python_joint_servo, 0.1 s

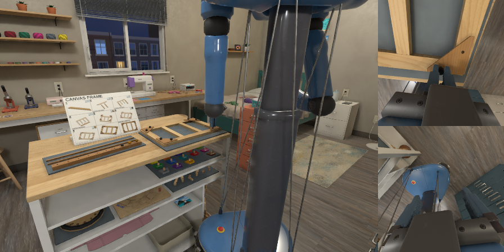R joints -4 -32 138 0 -107 4, 235 -205 115, 0 0 -100, 0 -100 0, 94. L joints -14 -5 108 0 -103 40, 393 141 58, 0 0 -100, 45 -89 0, 13. Torso joints 747. Base. Camera -859 449 472, 94 -11 -31, -12 -99 -1
right.servo_j([-0.068, -0.555, 2.414, -0.001, -1.860, 0.072])
right.gripper.move(0.094)
left.servo_j([-0.236, -0.094, 1.889, -0.002, -1.793, 0.705])
left.gripper.move(0.013)
torso.move(0.747)
base.move(0.000, 0.000, 0.000)

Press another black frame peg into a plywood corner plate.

right.servo_j([-0.068, -0.553, 2.412, -0.001, -1.861, 0.071])
left.servo_j([-0.236, -0.095, 1.867, -0.001, -1.772, 0.706])
left.gripper.move(0.000)
